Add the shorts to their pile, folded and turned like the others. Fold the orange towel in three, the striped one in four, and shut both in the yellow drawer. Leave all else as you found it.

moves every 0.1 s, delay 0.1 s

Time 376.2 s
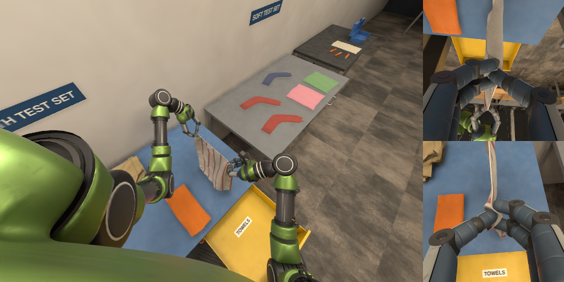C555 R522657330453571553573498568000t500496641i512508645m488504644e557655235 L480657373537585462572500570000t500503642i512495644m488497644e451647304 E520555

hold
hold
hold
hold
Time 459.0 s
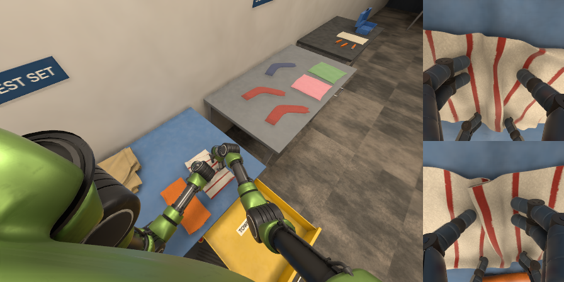C555 R510722362493599492564499423045t500468645i512530646m488530646e547646271 L489723342510599505437502577059t500539646i512463647m488463646e449658253 E520555

R500497499t500496500i500504500 L500497499
Rt500496500i500504500m500504500
Rt500496500i500504500m500504500 L500498499
Ri500504500m500504500
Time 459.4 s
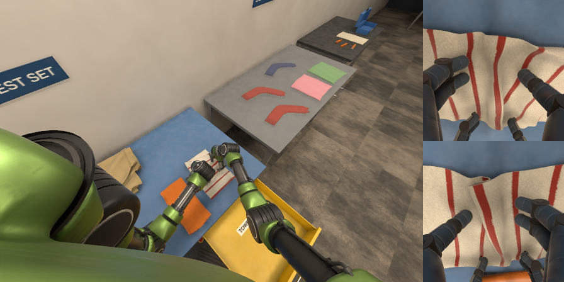C555 R510722362493599492564499423054t500464645i512535646m488535646e547646271 L489722342510599505437502577060t500539646i512462647m488462646e449658253 E520555

hold
hold
Rt500499500
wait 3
R501500500500499500500t500501500i500499500m500499500
R501501500
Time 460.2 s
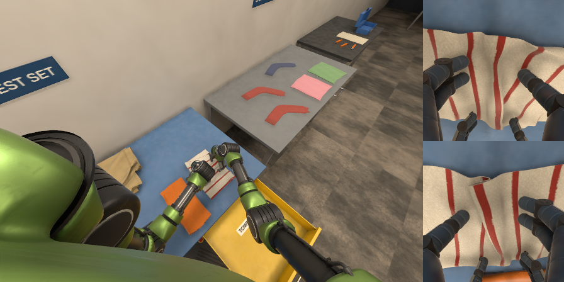C555 R510722362493599492564499423060t500461645i512538646m488538646e547646271 L489722342510599505437502577060t500539646i512462647m488462646e449658253 E520555

R501503501501498500500t500505499i500496500m500496500
R500504501501498500500t500502500i500498500m500498500
R500504501501497500500t500506499i500495500m500495500
R500504501t500500501i500500501m500500501
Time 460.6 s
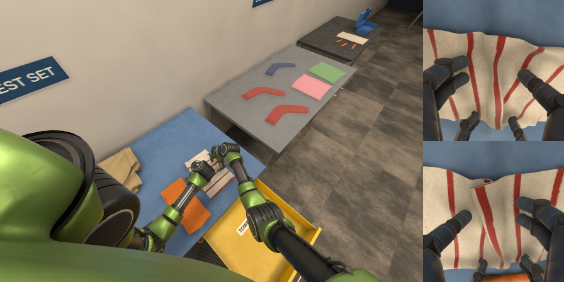C555 R510723363493599492566499425053t500465645i512535646m488535646e547646272 L489722342510599505437502577060t500539646i512462647m488462646e449658253 E520555

R501504500501498500500
R501503500501498501500i500501500m500501500
Rt500499500
R501501499
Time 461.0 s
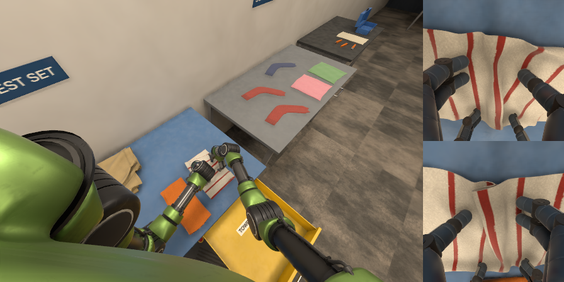C555 R510724363492599493567500426054t500464646i512535647m488535647e547645273 L489722342510599505437502577060t500539646i512462647m488462646e449658253 E520555

R500500499500500500500
hold
hold
hold
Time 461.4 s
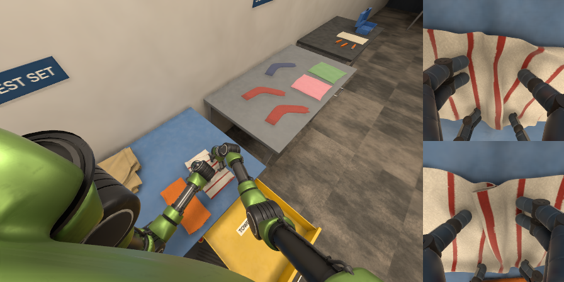C555 R510724363493599493567500426054t500464646i512535647m488535646e547645273 L489722342510599505437502577060t500539646i512462647m488462646e449658253 E520555

hold
R500500499
R500501499
R500502499
R500502499
R500502499
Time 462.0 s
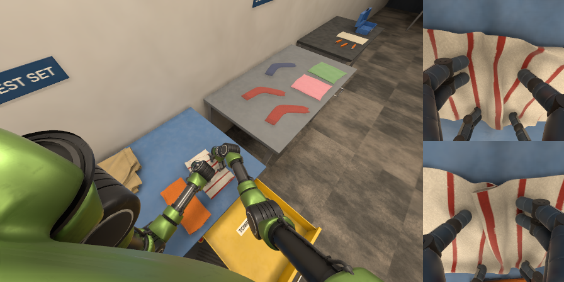C555 R510725363492599493567500426054t500464646i512535646m488535646e547645274 L489722342510599505437502577060t500539646i512462647m488462646e449658253 E520555

R500502499
R501502498
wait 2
R500501499t500498500i500502501m500502500
hold
R499501500t500496500i500505501m500504500
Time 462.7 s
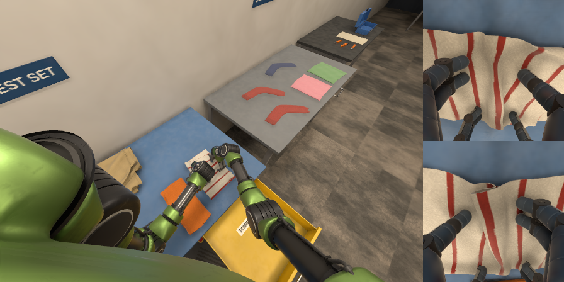C555 R510725363493599493567500426055t500463646i512535646m488535646e546645274 L489722342510599505437502577060t500539646i512462647m488462646e449658253 E520555

R499502500i500505501
R499502500t500496500i500508500m500505500
R499501500t500497500
R499501500t500496500i500509500m500504500
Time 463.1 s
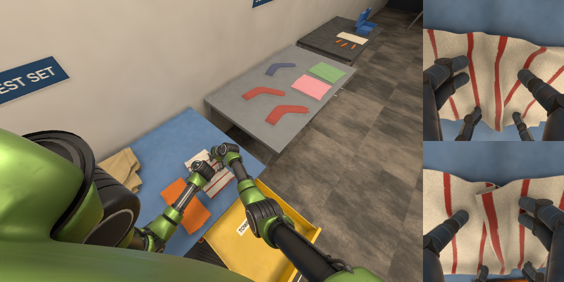C555 R509725364493599493567500426063t500459646i512540646m488540646e546644275 L489722342510599505437502577060t500539646i512462647m488462646e449658253 E520555

R499502500i500508500m500503500
Rt500495500i500509500m500504500
R499501499
R499501499t500495500i500508500m500505500
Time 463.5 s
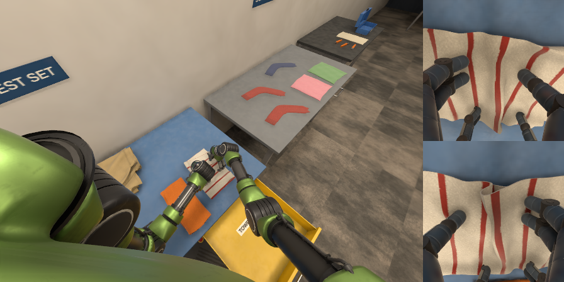C555 R508725364493599493567500426073t500455646i512547646m488543647e546643276 L489722342510599505437502577060t500539646i512462647m488462646e449658253 E520555

R499501500t500497500i500506501
R499501500t500496500i500507501m500505500
R499502500m500503500
R499502500t500496500i500505500m500504500
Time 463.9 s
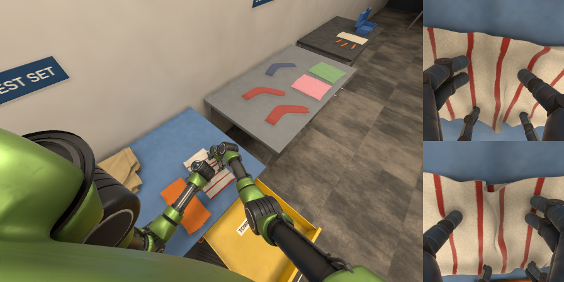C555 R508725365493599493567500426083t500451646i512553647m488548647e545643277 L489722342510599505437502577060t500539646i512462647m488462646e449658253 E520555

R499502500
Rt500495500i500505500m500504500
R499501500i500504500
Rt500495500i500505500m500505500
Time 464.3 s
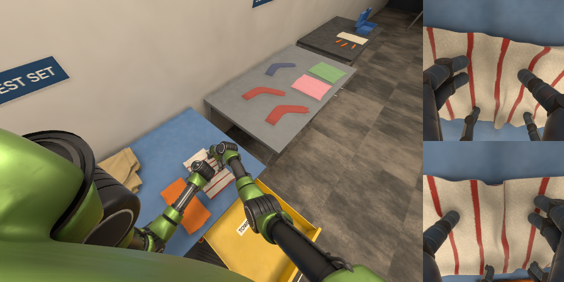C555 R507725366493599493567499426090t500447646i512557647m488552647e545642278 L489722342510599505437502577060t500539646i512462647m488462646e449658253 E520555

R499502500i500503500
R499502500t500496500i500504500m500505500
R499501500t500497500m500503500
R499501500t500495500i500504500m500504500
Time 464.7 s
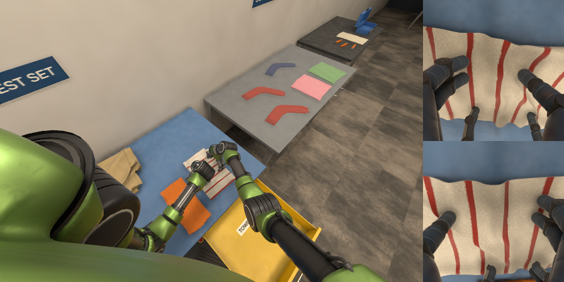C555 R507726366493599493567499426099t500443646i512561646m488557647e544641279 L489722342510599505437502577060t500539646i512462647m488462646e449658253 E520555

Rt500495500
R499502500t500493499i500505499m500504500
R499502499t500494499
R499502500t500493499i500506500m500504500
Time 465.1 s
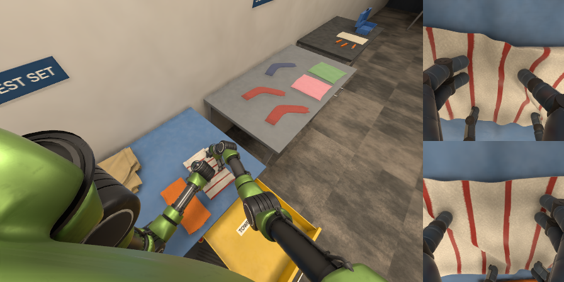C555 R506726367493599493567500426108t500437646i512564646m488560647e544640280 L489722342510599505437502577060t500539646i512462647m488462646e449658253 E520555

R499501500t500494499
R499501499
Rt500498500i500501500
R500502498t500505502i500497501m500497501
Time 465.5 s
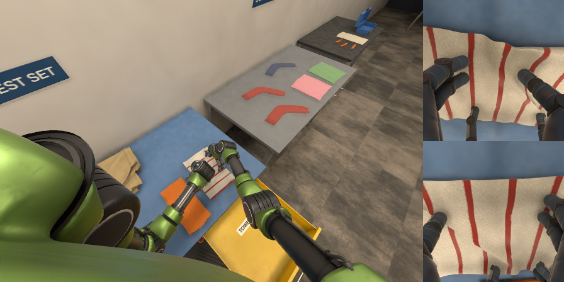C555 R506726368493599493567499426117t500431645i512568646m488563647e544640281 L489722342510599505437502577060t500539646i512462647m488462646e449658253 E520555

Rt500513503i500491502m500492501
Rt500521503i500485503m500486502
Rt500524502i500481503m500485501
Rt500516501i500486502m500490501
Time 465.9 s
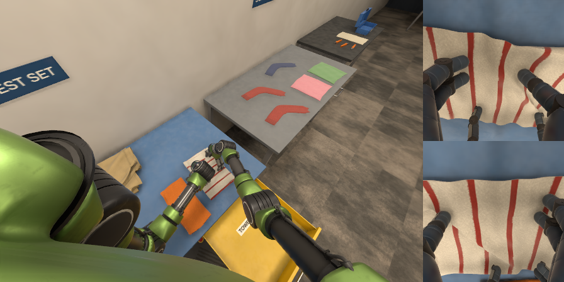C555 R505725368493600493567500426098t500444647i512562647m488554648e544640281 L489722342510599505437502577060t500539646i512462647m488462646e449658253 E520555

Rt500506499i500490500m500496499
hold
Rt500499498i500494499
Ri500494500m500500499
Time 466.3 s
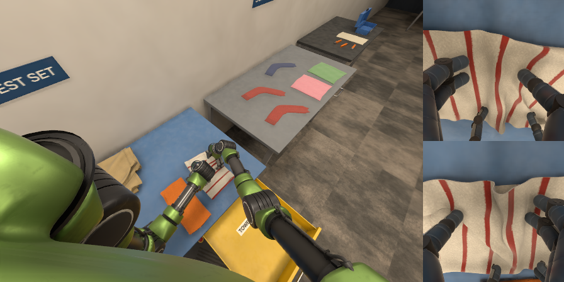C555 R506725368493599493567500426082t500452647i512555647m488547648e544640281 L489722342510599505437502577060t500539646i512462647m488462646e449658253 E520555

R500499499t500501499i500494500m500499499
R500498498i500494500m500498499
R500496498t500501500i500494500
R501494497t500501500i500496500
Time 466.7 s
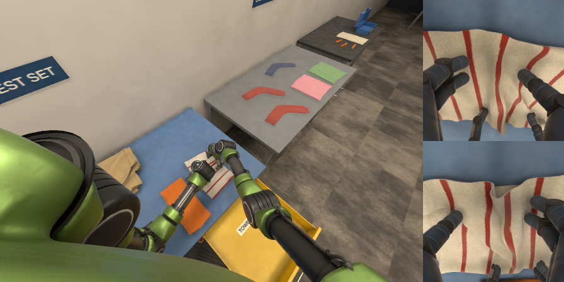C555 R506725368493599493567499426078t500453645i512550647m488546647e544640280 L489722342510599505437502577060t500539646i512462647m488462646e449658253 E520555

R501490498i500497500m500499500
R501488498t500499500i500499500m500501500
R500489498t500499500i500499500
R501492498m500502500
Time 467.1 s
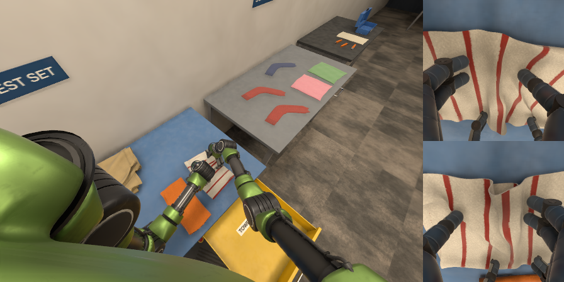C555 R506722367493599493567500426077t500453645i512548647m488546647e544641278 L489722342510599505437502577060t500539646i512462647m488462646e449658252 E520555

R501495497t500501500i500497500m500499500
R502497496t500505500i500496500m500496500
R503497496t500503500i500497500m500497500
R504498495t500506500i500496500m500496500
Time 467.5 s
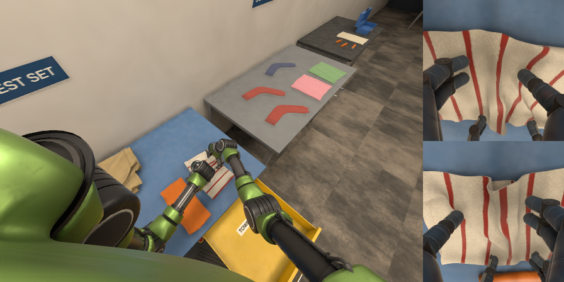C555 R506721367492599493567500426072t500455645i512545647m488544647e545642277 L489722342510599505437502577060t500539646i512462647m488462646e449658252 E520555

R504498494t500515498i500488499m500488499
R504498494t500502500i500498500m500498500
R504498494t500511498i500490499m500490499
R504497495t500497501i500499501m500500501
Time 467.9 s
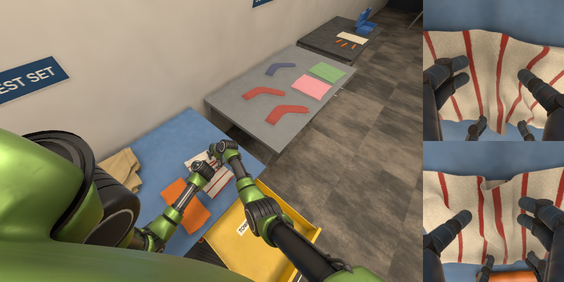C555 R507720365492599493567500426058t500463645i512539646m488537646e546644275 L489722342510599505437502577060t500539646i512462647m488462646e449658253 E520555

R504498494t500501500i500496500m500497500
R504498495t500498501
R503498495t500503500i500496500m500496500
R503498496t500507499i500495499m500494499
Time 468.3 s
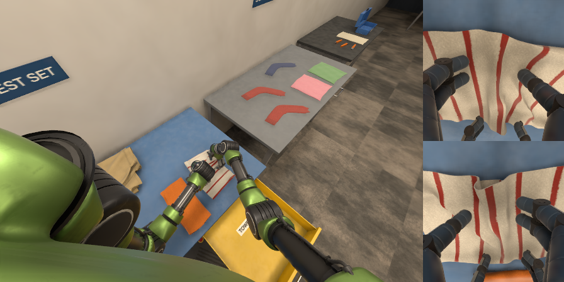C555 R508720364492599493567500426053t500464645i512535646m488535646e546645273 L489722342510599505437502577060t500539646i512462647m488462646e449658253 E520555

R503498496t500503500i500497500m500498500
R502499497t500510498i500492499m500492499
Rt500498501i500500501m500501501
hold
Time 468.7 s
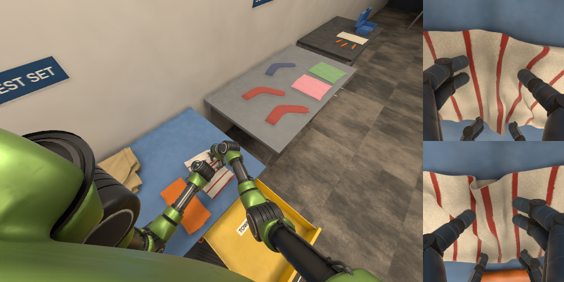C555 R509720363493599493567500426040t500472644i512529646m488529646e547646272 L489722342510599505437502577060t500539646i512462647m488462646e449658253 E520555

hold
Ri500502500
hold
R500500499
R500501499 L500500500500499501500
R500503498 L499501500t500499500i500501500m500501500
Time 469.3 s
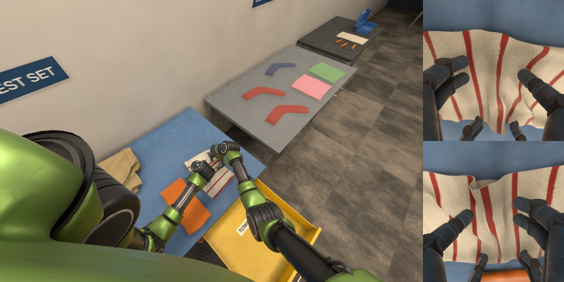C555 R509720363493599493567500426048t500467646i512532647m488532647e547646272 L489722342510599505436502577060t500539646i512462647m488462646e449658253 E520555

R500504498 L499502501501498501500
R500505498 L498503501t500497500i500502500m500502500
R500506499 L498503501501498501500t500493499i500505500m500505500
R500506499 L498503501501498501500t500498500i500502500m500502500
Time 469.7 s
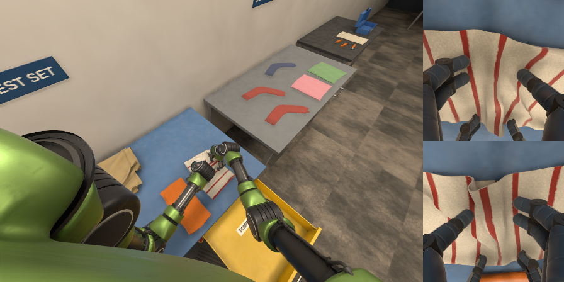C555 R509722363493599493567500426048t500467646i512532647m488532647e547645273 L488723343509599506435501576055t500536645i512464647m488464646e449658253 E520555

R500506499 L499502501501498501500t500501500i500499500m500500501
R501505499 L499502501501498500500t500502500i500499500m500499500
R500504499 L499502501500498500500
R500503499
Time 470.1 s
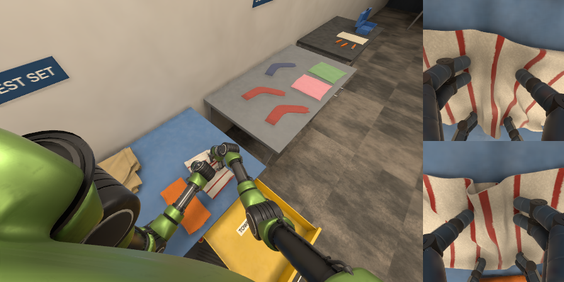C555 R509724363493599493567500426048t500467646i512532647m488532647e546645273 L488724343508599507433500574055t500536645i512464647m488465647e449658254 E520555

L500501500500499501500
hold
hold
L500499499
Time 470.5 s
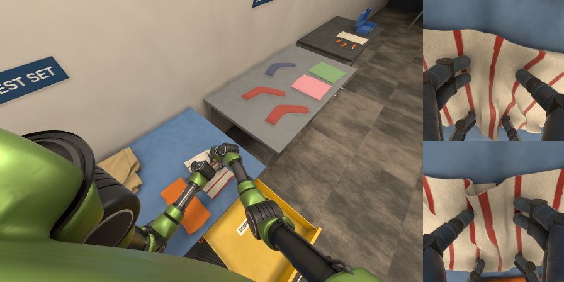C555 R509724363493599493567500426048t500467646i512532647m488532647e546645273 L488724344507600507433500574055t500536645i512464647m488465646e450658254 E520555

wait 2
R501500498 L500501499
R501502498 L500502499
R500503498 L500503499
R500504499 L501502500
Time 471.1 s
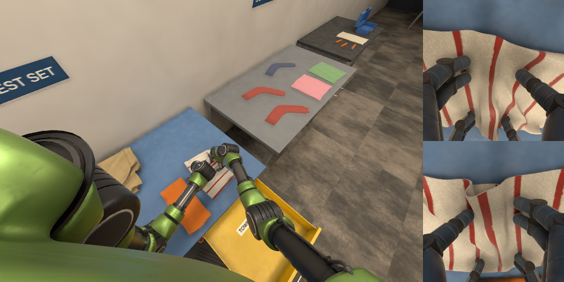C555 R509725363493599493567500426048t500467646i512532647m488532647e546645273 L488725344507600507433500574055t500536645i512464647m488465646e450658254 E520555

R500503499 L501502500
R500504498 L501503499
R500503498
hold
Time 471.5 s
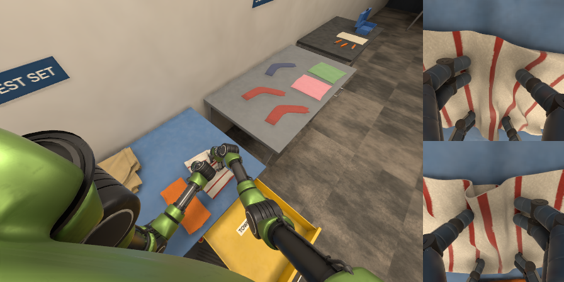C555 R509725363493600493567500426048t500467646i512533646m488532647e546645274 L488725344507599507433500574054t500536645i512465646m488465646e450658255 E520555

Ri500499501
L500502500i500499501
hold
hold
Ri500498501 Li500499501
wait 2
R500502499t500504499i500497500m500497499 Lt500496500i500502501m500503500
Rt500511498i500492499m500491498 L499502500t500488498i500509499m500509499
R499502500t500520494i500484497m500484496 L498502501t500477494i500517497m500518496
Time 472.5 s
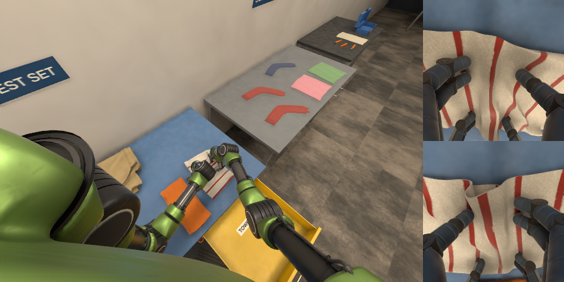C555 R509725363493600493567499426046t500468645i512532646m488531647e546644275 L488725344507600507433500574052t500535645i512465646m488466646e450659255 E520555

R498502500t500529489i500476494m500477493 L498501502t500470489i500526494m500525493
R498502501t500524490i500478494m500479494 L498501502t500476491i500522495m500521494
R498501501t500512496i500487497m500488497 L498500502t500515505i500491503m500491503
R498500501t500502501i500496500m500496500 L498500501t500522509i500486505m500485506
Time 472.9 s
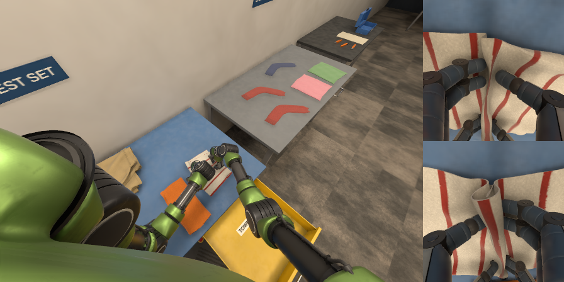C555 R508726364493599493567500426001t500494637i512512642m488511642e546644275 L487726345507600507433500574000t500506636i512488641m488489641e450659255 E520555

R498500500t500494504i500503502m500503502 L498500501t500523508i500484504m500484505
R498501500t500486507i500509504m500509504 L498501501t500506502i500491503m500496501
R498501501t500484507i500511504m500511504 L498502501t500500501i500493503
R498502501t500489505i500510504m500508503 L498503501t500495499i500500501m500504499
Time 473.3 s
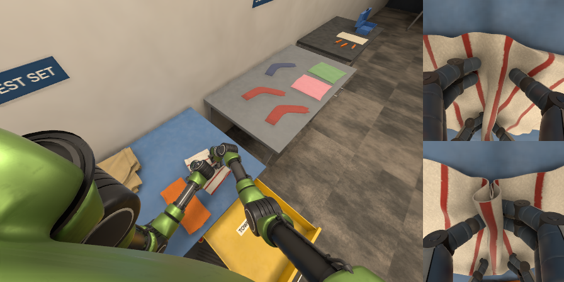C555 R507726364493599493567500426012t500485643i512513644m488515645e545643276 L487726346507599507433500574036t500528645i512476645m488474646e451659255 E520555

R499503500i500510504 L498503501t500484495i500511498m500513497
R499504500t500502500i500502502m500498500 L498503502t500473488i500521493m500522493
R499504500t500508498i500496500m500493498 L497502502t500472487i500524492m500523492
R499503500t500516494i500489497m500486496 L498500502t500480490i500519493m500518493
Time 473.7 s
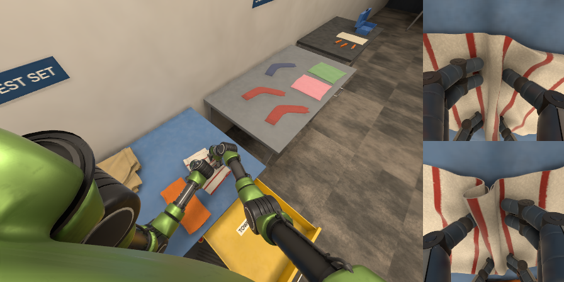C555 R507726366492599493567500426021t500481645i512518645m488520646e545642278 L486726347507600507433500574003t500508639i512488642m488488642e451659256 E520555

R499503500t500524488i500482493m500480492 L498500502t500490497i500511497m500511497
R498502500t500523488i500481493m500480492 L498501502t500487495i500513496m500513495
R498500500t500515493i500487496m500487495 L498501502
R498501500t500518491i500485495m500484494 L498501501t500485493i500515495m500516494
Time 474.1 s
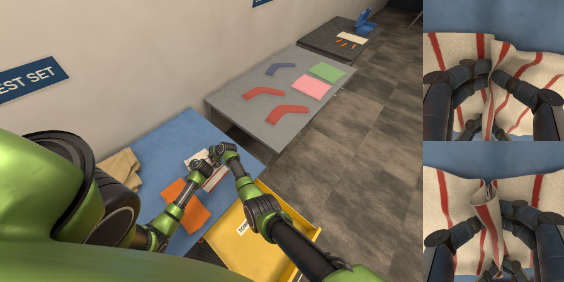C555 R506726366493599493567500426000t500492641i512509643m488510643e544642278 L485726347507599507433500574000t500506639i512491643m488490643e451659255 E520555

R498501501t500518490 L498502501i500516494
R498502501t500520488i500484493m500483492 L498502502t500484492m500517493
R498502501t500521488i500483493m500482492 L497502502t500483491i500517493m500517492
R498502501 L497503502m500518492
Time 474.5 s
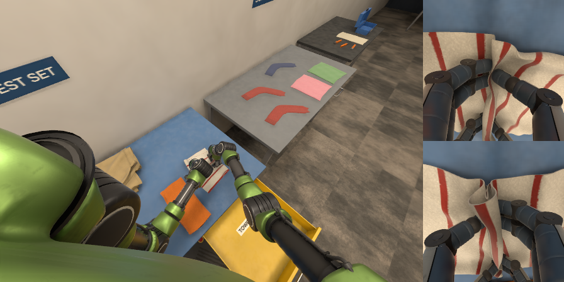C555 R505726367493599493567500426000t500492642i512509643m488509644e544641280 L484726348507599507433499574000t500506640i512491643m488490644e451659256 E520555

R498503501 L497503501t500482491
R498503501 L498503501
R498502501 L497502501t500482490i500517492
R498502500 Lt500482490i500518492m500519491
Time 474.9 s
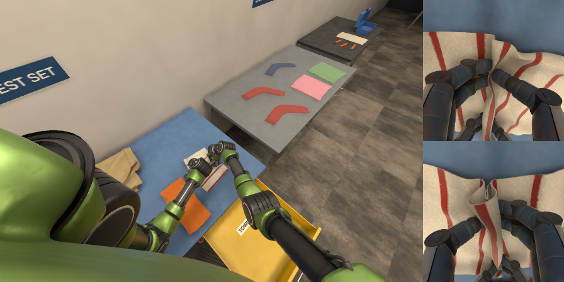C555 R505726368493600493567500426000t500492642i512509643m488509644e543640281 L484726349507599507433499574000t500506640i512491644m488490645e452659257 E520555

L498503501
L499503500
hold
hold
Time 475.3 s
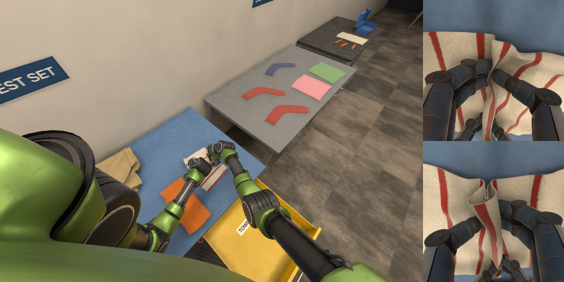C555 R504726368493600493567500426000t500492642i512509643m488509644e543639281 L483726350507599507433499574000t500506640i512491644m488491645e452659257 E520555

hold
L499502499
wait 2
R501501497 L500501498
R502500496 L501500498
R503498495 L501498497
R504497494i500483492 L502497497
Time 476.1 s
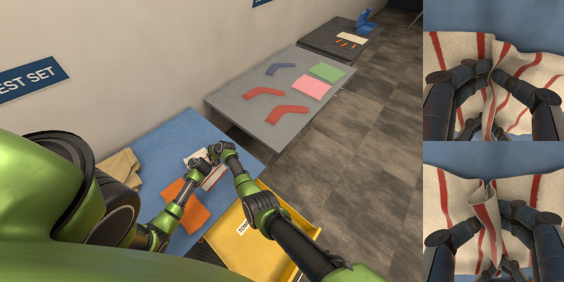C555 R505726367493599493567500426000t500491642i512508644m488509644e543640280 L483726349507600507433499574000t500506640i512492644m488491645e452659256 E520555

R505495493 L502495496
R505494493t500522487 L503494496t500481489i500518491
R504494494 L502495496
R504495495 L502496497
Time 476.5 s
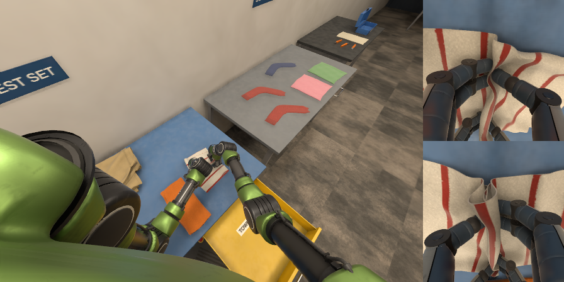C555 R503720364493599493567500426000t500491642i512509644m488509644e542638275 L481720347507599507433499574000t500506640i512492644m488491645e448654254 E520555

L501497498
hold
hold
hold
B500499500
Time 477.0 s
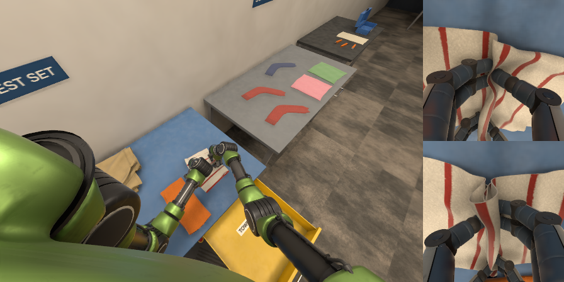C555 R507724365493599493567500426000t500491642i512509644m488509644e545643276 L484724348507600507433500574000t500506640i512492644m488491645e451659255 E520555

B496492500
B490480500
B483466499
B478456499
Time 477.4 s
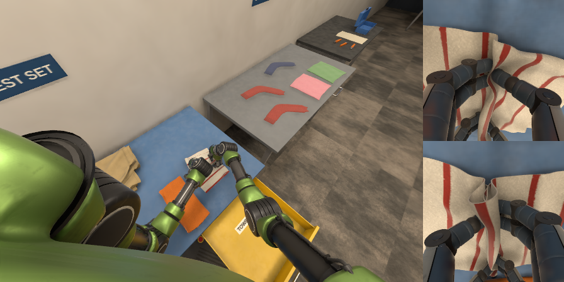C555 R508720359493599492567499426000t500491642i512509644m488509644e547639268 L486720342508599507433500574000t500506640i512492644m488491645e453654249 E520555

B475449499
B474448499
B476451499
B480460500
